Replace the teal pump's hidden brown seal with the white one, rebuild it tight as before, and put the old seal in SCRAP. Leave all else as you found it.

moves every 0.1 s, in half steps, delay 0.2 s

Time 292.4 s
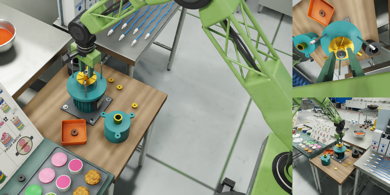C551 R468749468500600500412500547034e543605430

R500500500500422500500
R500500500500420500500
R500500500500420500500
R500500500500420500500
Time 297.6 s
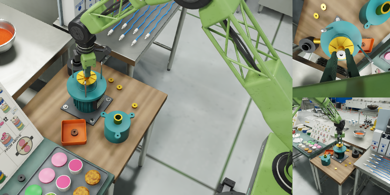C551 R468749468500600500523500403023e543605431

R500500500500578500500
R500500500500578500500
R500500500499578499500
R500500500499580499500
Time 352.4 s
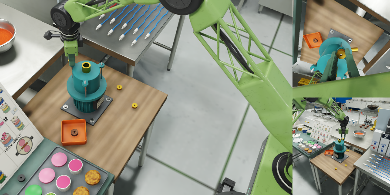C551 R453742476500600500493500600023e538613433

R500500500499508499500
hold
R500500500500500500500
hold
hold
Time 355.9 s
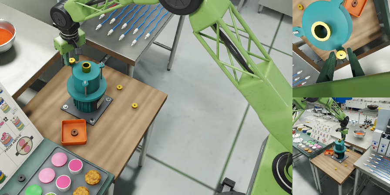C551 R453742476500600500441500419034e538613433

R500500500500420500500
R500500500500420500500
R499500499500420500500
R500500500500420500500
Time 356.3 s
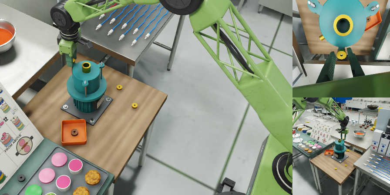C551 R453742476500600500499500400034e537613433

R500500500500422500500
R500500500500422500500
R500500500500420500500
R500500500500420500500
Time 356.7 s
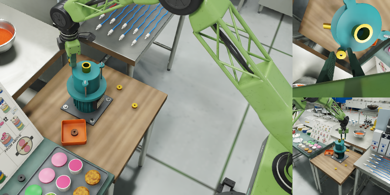C551 R453742476500600500556500417034e537613433

R500500500499420501500
R500500500499420501500
R501500501500420500500
R500500500500420500500
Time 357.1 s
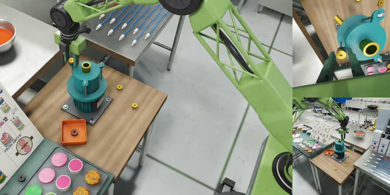C551 R453742476500600500594500465034e537613433

R500500500500420500500
R500500500500422500500
R500500500500422500500
R500500500500420500500
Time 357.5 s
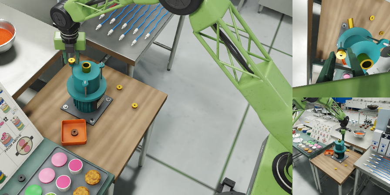C551 R453742476500600500597500525034e537613433

R500500500499432501500
R500500500499464501500
hold
hold
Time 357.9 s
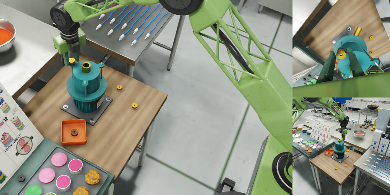C551 R453742476500600500576500565034e537613433

R500500500500500500466
hold
hold
hold
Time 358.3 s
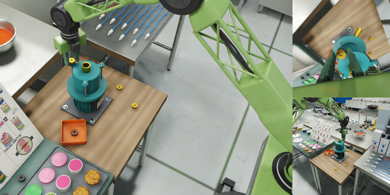C551 R453742476500600500575500566025e537613433

R500500500
hold
R500500500500514500500
R500500500500544500500
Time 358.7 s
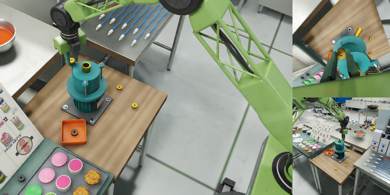C551 R453742476500600500575500566023e537613433

R500500500501568499500
R500500500501578499500
R500500500500580500500
R500500500500578500500
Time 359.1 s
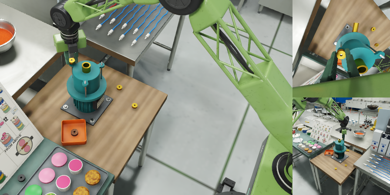C551 R453742476500600500597500526023e537613433

R500500500501578499500
R500500500501578499500
R500500500500578500500
R500500500500580500500
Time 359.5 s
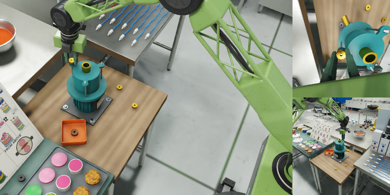C551 R453742476500600500594500467023e537613433

R500500500501580499500
R500500500500578500500
R500500500500578500500
R500500500499580499500
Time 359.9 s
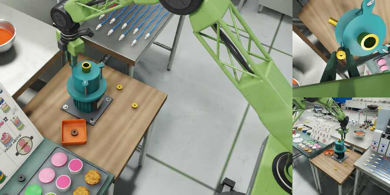C551 R453742476499600500559500419023e538612433

R500498500499580499500
R500498500500578500500
R500498500500578500500
R500498500499578499500
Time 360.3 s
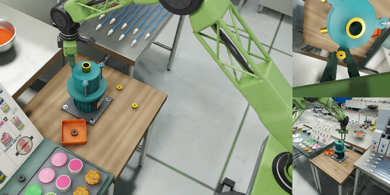C551 R453742476500600500503500400023e538613433

R500498500500578500500
R500498500500580500500
R500498500500580500500
R500498500500578500500
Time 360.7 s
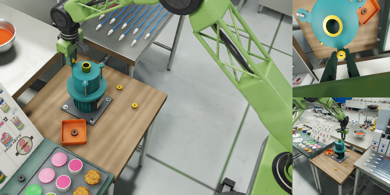C551 R453742476500600500445500416023e537613433

R500498500500578500500
R500498500500580500500
R500498500500580500500
R500498500500578500500
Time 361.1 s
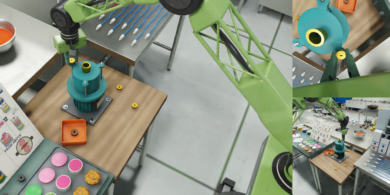C551 R453742476500600500407500462023e537613433

R500498500500578500500
R500498500500578500500
R500498500500578500500
R500498500500580500500
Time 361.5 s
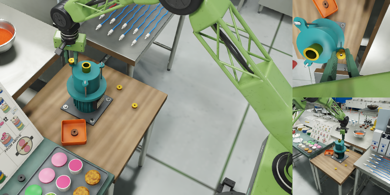C551 R453742476500600500402500521023e537613433

R500498500500580500500
R500498500500578500500
R500498500500578500500
R500498500500580500500
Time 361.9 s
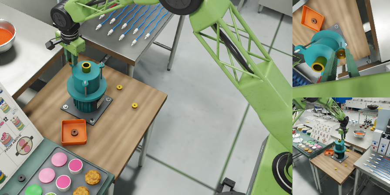C551 R453742476500600500432500573023e537613433

R500498500500580500500
R500498500500578500500
R500498500500574500500
R500498500500548500500
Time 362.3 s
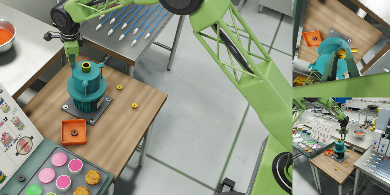C551 R453743476500600500485500599023e537613433

R500498500500518500500
hold
hold
hold
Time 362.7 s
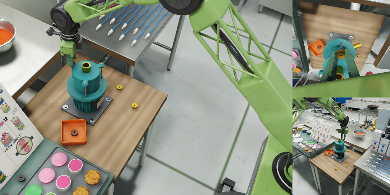C551 R453743476500600500507500600023e537613433

hold
R500496500
hold
hold
R500496500500500500511
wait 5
R500502500499494499500
R500500500500480500500
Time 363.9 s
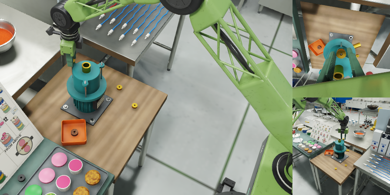C551 R453742476500600500507500600034e538612433

R500502500500460500500
R501500499500438500500
R500502500500424500500
R500500500500420500500
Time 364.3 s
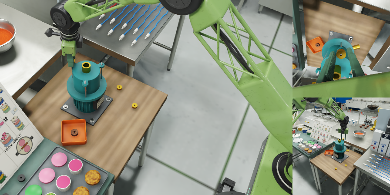C551 R453742476500600500485500599034e537613433

R500500500500420500500
R500500500500422500500
R500500500500422500500
R499500501500420500500
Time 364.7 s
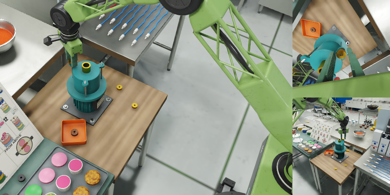C551 R453742476500600500431500572034e537613433

R500500500500420500500
R500500500500420500500
R500500500500420500500
R500500500499420499500
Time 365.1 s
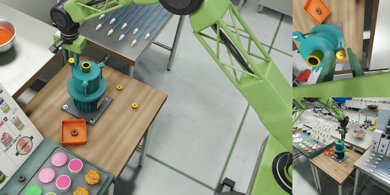C551 R453742476500600501402500520034e537613433

R500500500499420499500
R500500500499422501500
R500500500499422501500
R500498500500420500500
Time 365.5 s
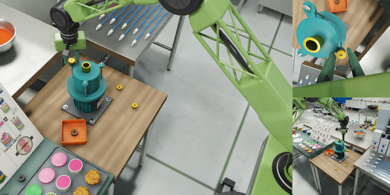C551 R453742476500600500408500460034e537613433

R500500500500420500500
R500500500500420500500
R500500500500420500500
R500500500500420500500
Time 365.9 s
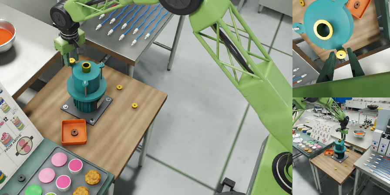C551 R453742476500600500448500415034e537613433

R500500500500420500500
R500500500500420500500
R500500500500422500500
R500500500500422500500
